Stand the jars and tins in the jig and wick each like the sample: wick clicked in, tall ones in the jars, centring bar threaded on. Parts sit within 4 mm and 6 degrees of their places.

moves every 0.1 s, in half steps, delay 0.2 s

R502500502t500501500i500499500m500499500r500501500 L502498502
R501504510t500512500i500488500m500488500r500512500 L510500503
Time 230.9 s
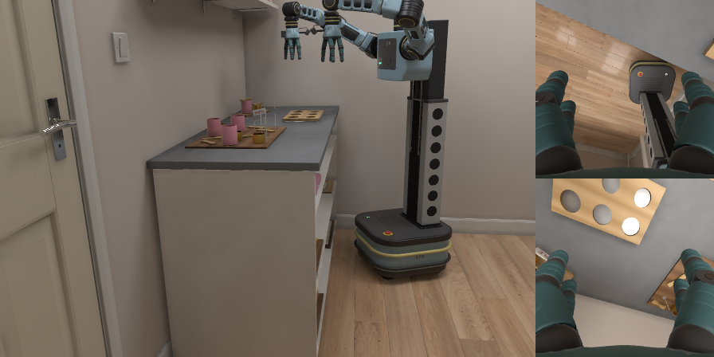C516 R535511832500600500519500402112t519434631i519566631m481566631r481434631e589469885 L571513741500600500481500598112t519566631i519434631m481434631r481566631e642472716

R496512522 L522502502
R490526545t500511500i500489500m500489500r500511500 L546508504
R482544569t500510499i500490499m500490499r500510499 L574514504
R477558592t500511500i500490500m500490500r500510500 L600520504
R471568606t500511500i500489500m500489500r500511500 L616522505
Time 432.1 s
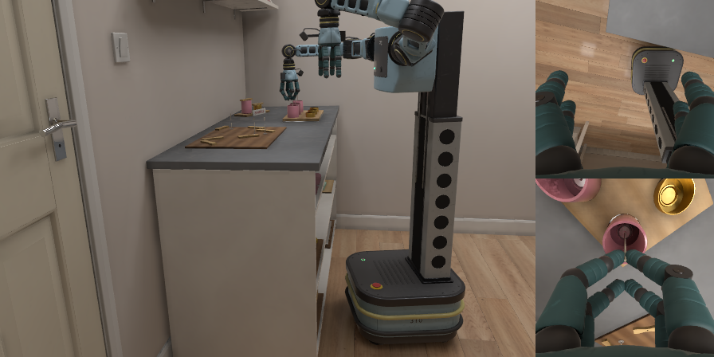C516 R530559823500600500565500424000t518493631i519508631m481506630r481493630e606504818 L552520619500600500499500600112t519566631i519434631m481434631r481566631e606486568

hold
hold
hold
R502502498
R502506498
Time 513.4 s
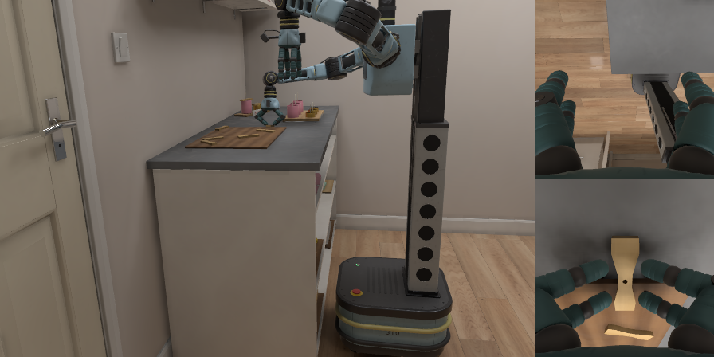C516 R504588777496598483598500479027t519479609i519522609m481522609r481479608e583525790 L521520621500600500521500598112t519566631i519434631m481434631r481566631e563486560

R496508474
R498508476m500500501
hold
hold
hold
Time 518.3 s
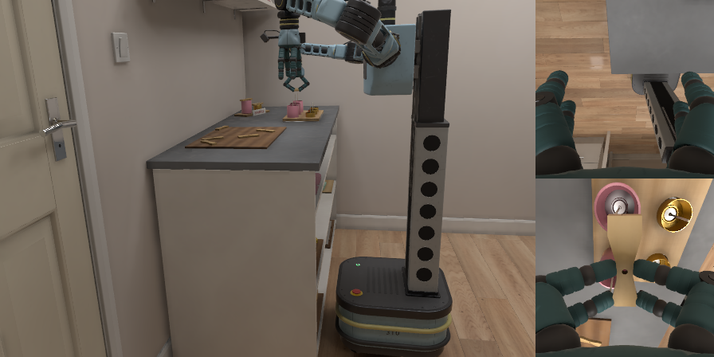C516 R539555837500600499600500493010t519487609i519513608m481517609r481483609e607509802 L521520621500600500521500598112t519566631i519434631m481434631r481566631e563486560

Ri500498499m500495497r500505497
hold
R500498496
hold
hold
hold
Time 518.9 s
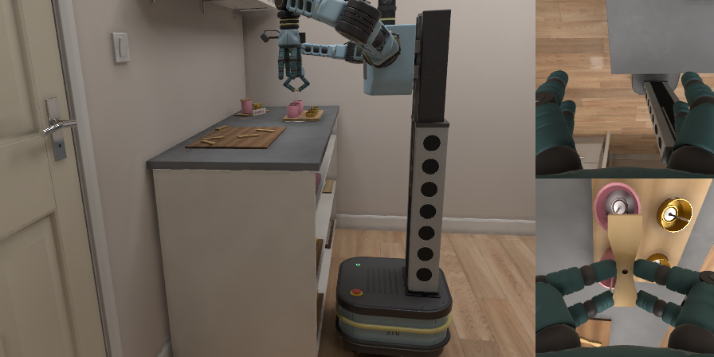C516 R539555836500600499600500493010t519487609i519514609m481517609r481483609e607509802 L521520621500600500521500598112t519566631i519434631m481434631r481566631e563486560

B500499499
B500491493
B501477483
B501463473
B501456467
B501456467
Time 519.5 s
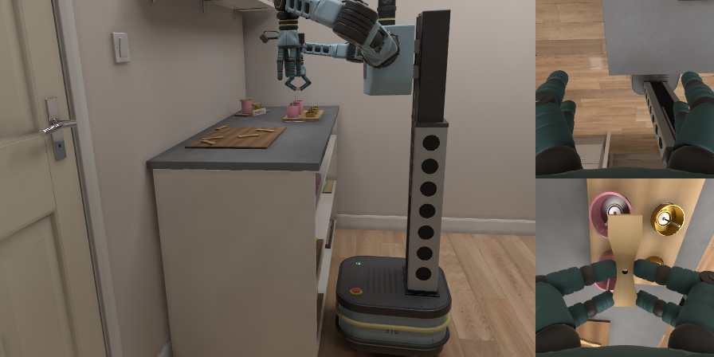C516 R543554840500600500600500491010t519487609i519514609m481517609r481483609e611509806 L521521625500600501523499597112t519566631i519434631m481434631r481566631e561486565

B501464474
B501480485
hold
hold
hold
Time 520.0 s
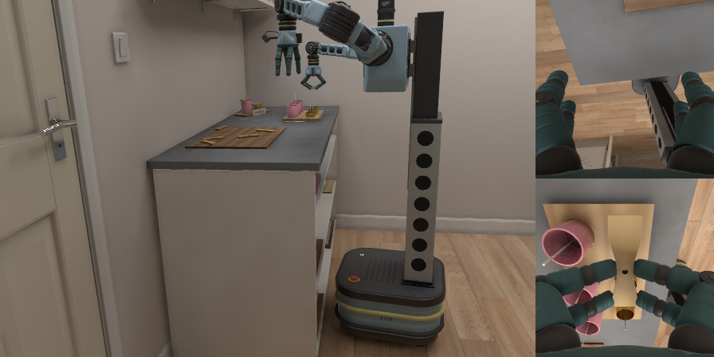C516 R564556868499600499598500481010t519487609i519514609m481517609r481483609e628508825 L522520657500600499532501595112t519566631i519434631m481434631r481566631e555486590

hold
hold
hold
hold
hold
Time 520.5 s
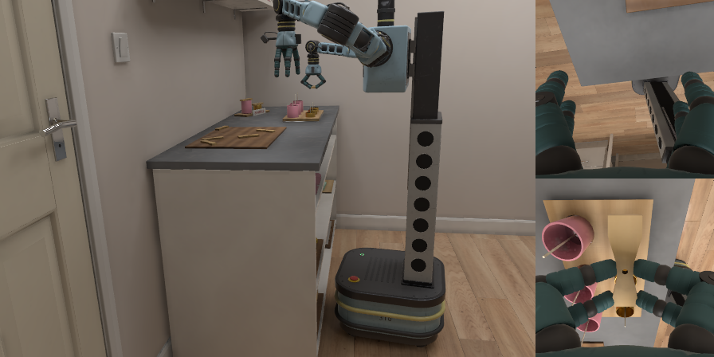C516 R564555867500600499598500481010t519487609i519514609m481517609r481483609e628509825 L521520655500600500533500595112t519566631i519434631m481434631r481566631e555486589

R500508494502500504500
R500524496501498508500
R500552494503498512500
R498572494503498514500
R499576492503500512500
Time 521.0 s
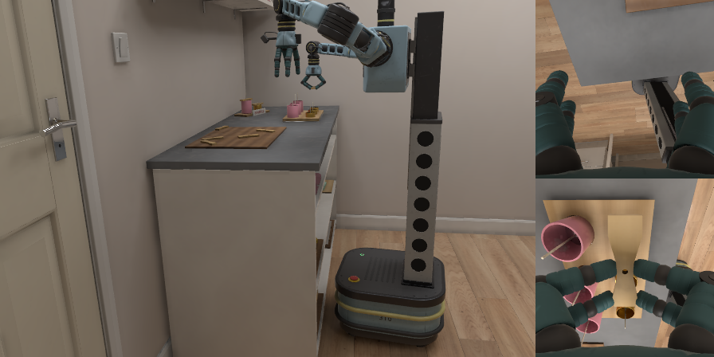C516 R564557867498600500598502481010t519487609i519514609m481517609r481483609e629509825 L521520655500600500532500595112t519566631i519434631m481434631r481566631e555486589

R500566494501500508500
R502548498
R502538498
R502538498
R502542498
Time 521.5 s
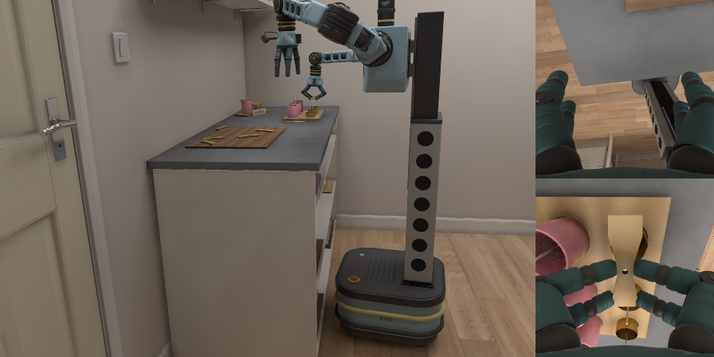C516 R563570866491600501598509482010t519487609i519514609m481517609r481483609e633511825 L521520655500600500532500595112t519566631i519434631m481434631r481566631e555486589

R502540498
R500532498
R500518498
hold
R502500498
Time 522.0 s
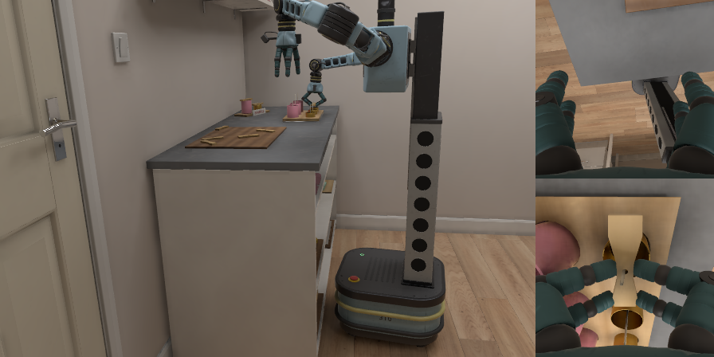C516 R563579866491600501598509482010t519487609i519514609m481517609r481483609e632513825 L521520655500600500533500595112t519566631i519434631m481434631r481566631e555486589

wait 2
Rt500501499i500499499m500498498r500503498
Rt500500501i500500501m500500501r500499500
Rt500498500i500502500m500502500r500498500
Rt500495500i500504500m500504500r500496500
Rt500495499i500505499m500505499r500495500
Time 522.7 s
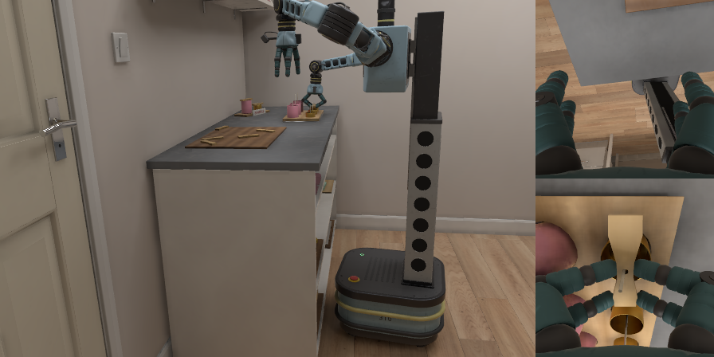C516 R563580866491600501598509482011t519487609i519514609m481518609r481482609e632513825 L521520655500600500532500595112t519566631i519434631m481434631r481566631e555486590

Rt500495500r500496500
Ri500503500m500499500r500501500
Rt500498500m500498500r500502500
hold
Rt500499500
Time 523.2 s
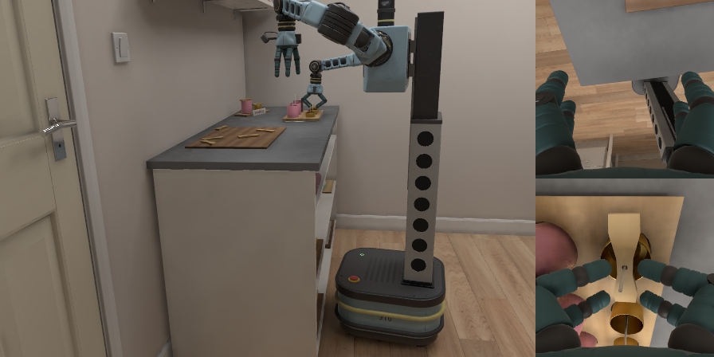C516 R563580866491600501598509482023t519481609i519520609m481522609r481478609e632513825 L521520655500600500533500595112t519566631i519434631m481434631r481566631e555486590

R502492498
R502482498
R502458498
R500432498
R500406496
R499392492500498500500
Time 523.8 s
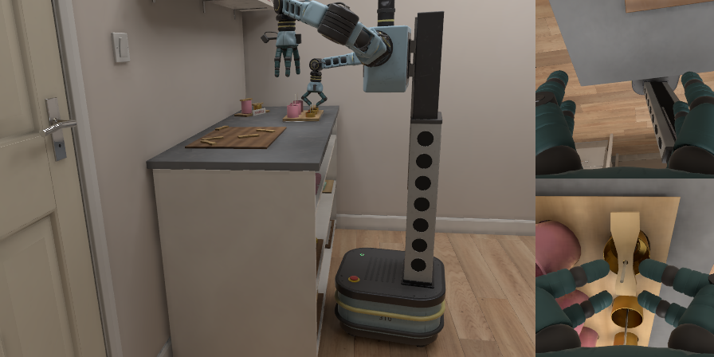C516 R563576866491600501598509482024t519479609i519520609m481521609r481479609e633512825 L521520655500600500532500595112t519566631i519434631m481434631r481566631e555486590

R492396479500494500500
R481418460500490498500
R467446433500484498500
R453472408500478496500
R443488387498472496500
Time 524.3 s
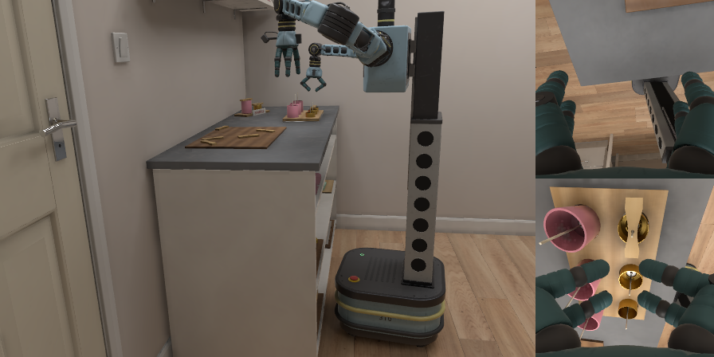C516 R561557862491600502599509486024t519479609i519520609m481521609r481479609e634508825 L521520655500600500533500595112t519566631i519434631m481434631r481566631e555486590

R440496377498470496500
R438498373498468496500
R438500373500468496500
R436500373500468498500e444514496
R436500373500470498500e434512493
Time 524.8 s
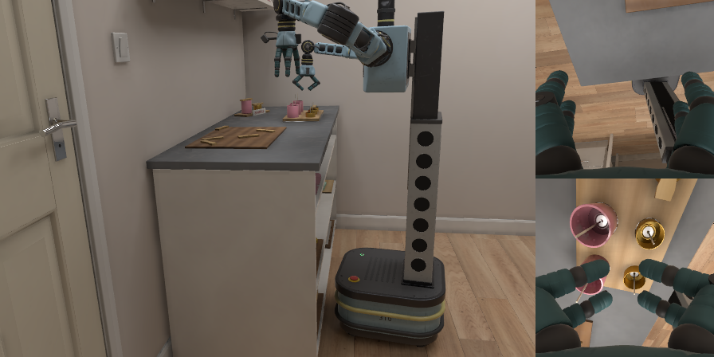C516 R551555842493600501600507503024t519479609i519520609m481521609r481479609e629510825 L521520655500600500532500595112t519566631i519434631m481434631r481566631e555486590

R438500375500470498500
R438500375500468496500
R438500375500468496500
R438498375500468498500
R438498373498470498500
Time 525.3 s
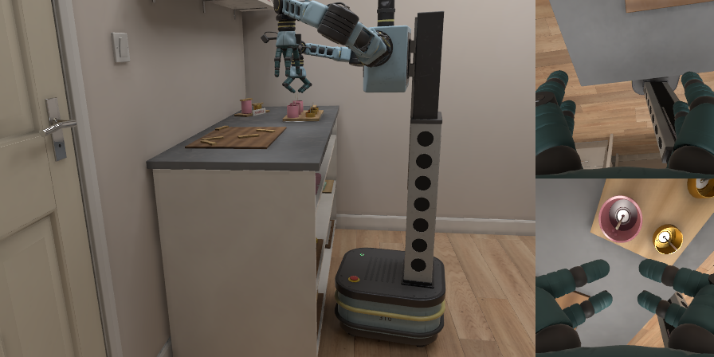C516 R538555816496600500597504525024t519479609i519520609m481521609r481479609e616513823 L521520655500600500533500595112t519566631i519434631m481434631r481566631e555486590

R438498373500470498500
R438500375500468498500
R438500375500468498500
R440500377500470498500
R441498379500470498500
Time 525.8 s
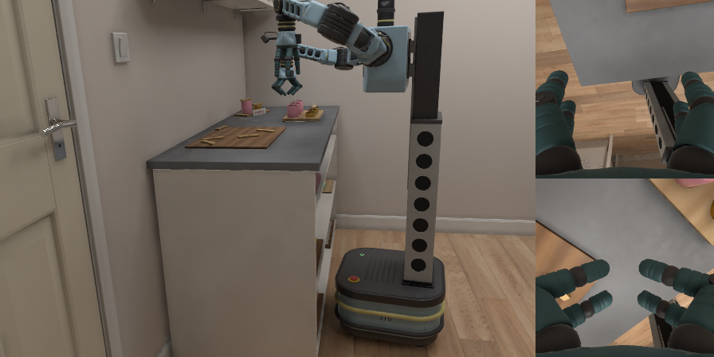C516 R524555787498600500588501548024t519479609i519520609m481521609r481479609e596516816 L521520655500600500533500595112t519566631i519434631m481434631r481566631e555486590

R450498396500474498500
R462498421500480500500
R478500450500488500500
R490500475
hold
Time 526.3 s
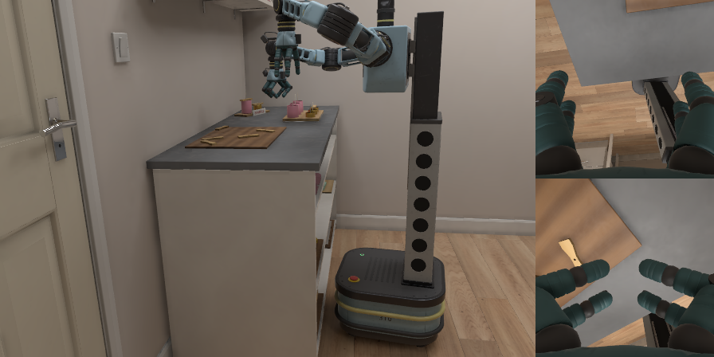C516 R513555766501600501578499563024t519479609i519520609m481521609r481479609e579515802 L521520655500600500533500595112t519566631i519434631m481434631r481566631e555486589

hold
hold
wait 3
R504498504
hold
R504498504
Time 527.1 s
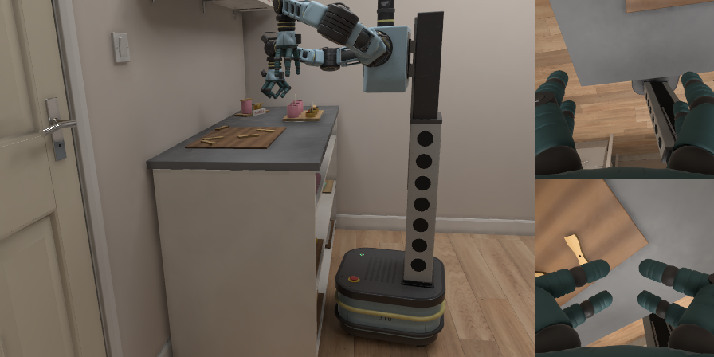C516 R512555764501600501577499564024t519479609i519520609m481521609r481479609e577515800 L521520655500600500532500595112t519566631i519434631m481434631r481566631e555486589

hold
hold
hold
B500498504
B500494518
B501489536
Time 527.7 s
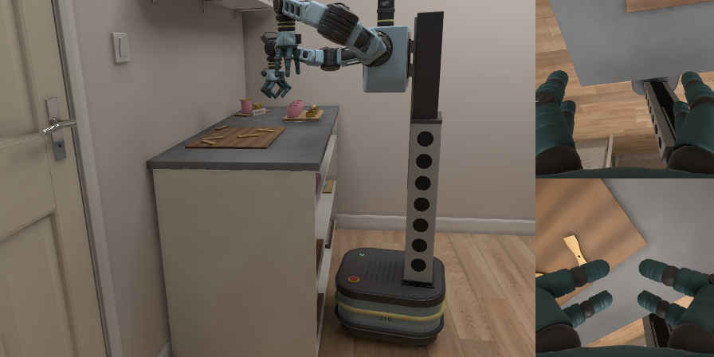C516 R512555764501600501577499564024t519479609i519520609m481521609r481479609e578515800 L521520655500600500532500595112t519566631i519434631m481434631r481566631e555486589

R504500502 B501484552
B502481562
B502480564
B502482558
B501486545
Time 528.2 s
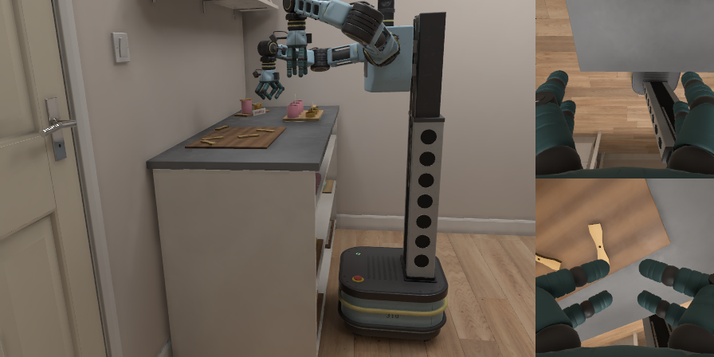C516 R505555754501600501567499574024t519479609i519520609m481521609r481479609e565515798 L529520646500600500519500598112t519566631i519434631m481434631r481566631e571486587

B500492527
hold
hold
hold
hold
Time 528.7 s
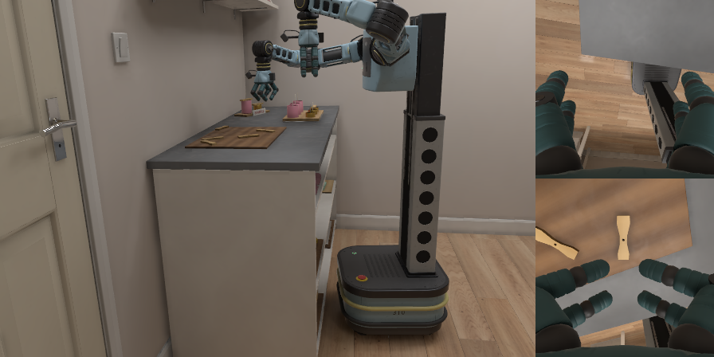C516 R500555743500600501556499583024t519479609i519520609m481521609r481479609e553515795 L538520640500600500506500600112t519566631i519434631m481434631r481566631e588486586

hold
hold
R502510502t500501500
R502524502
R500552502
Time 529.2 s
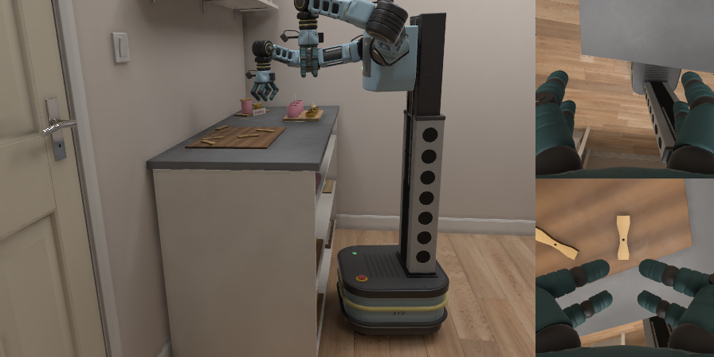C516 R500555743500600501556499583024t519479609i519520609m481521609r481479609e553515795 L538520640500600500506500600112t519566631i519434631m481434631r481566631e588486586

R500576502500502500500
R500598504
R500610504
R502610504
R502602502
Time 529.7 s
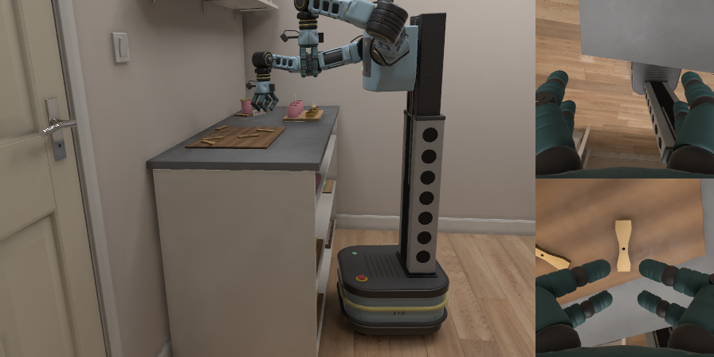C516 R499568743501600501557499582023t519480609i519520609m481521609r481479609e554519795 L538520640500600500506500600112t519566631i519434631m481434631r481566631e588486586

R504580502
R502556502
R504532502
hold
hold
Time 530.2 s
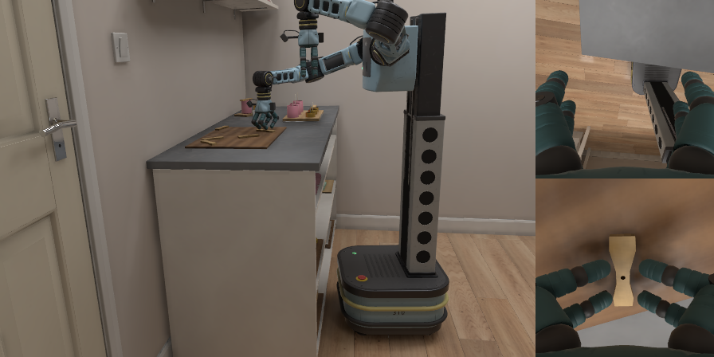C516 R499585743501600501557499582023t519480609i519520609m481521609r481479609e556527794 L538520640500600500506500600112t519566631i519434631m481434631r481566631e588486586

hold
hold
Rt500505500i500495500m500495500r500505500
hold
Rt500505500i500495500m500495500r500505500
Rt500501500i500498500
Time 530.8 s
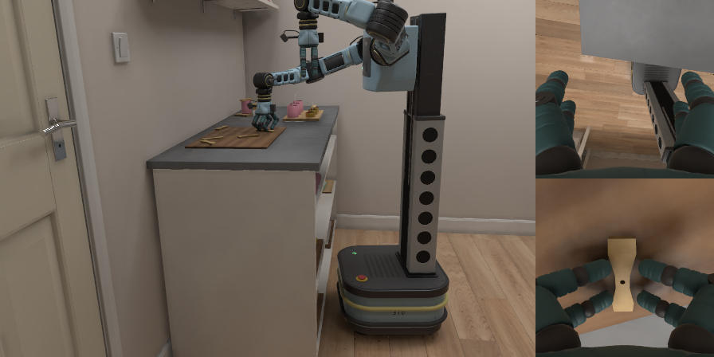C516 R499587743501600501557499582019t519483609i519518609m481519609r481481609e556528794 L538520640500600500506500600112t519566631i519434631m481434631r481566631e588486586

Rt500503498i500496497m500496497r500505497
hold
Ri500496498m500496498
Rt500502499
R502498500t500503499i500496498r500503498
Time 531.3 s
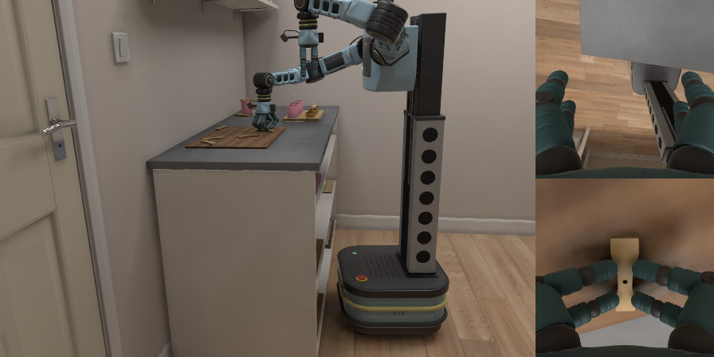C516 R499587743501600501557499582011t519486608i519514608m481514608r481487608e556527794 L538520640500600500506500600112t519566631i519434631m481434631r481566631e588486586

Ri500495498m500496498r500504498
R502492502500502500500i500494497m500495497
R502482502t500504498m500494497r500505498
R501478508500508500500i500493496m500494496r500506497
R503482514500516500500i500494496r500505497
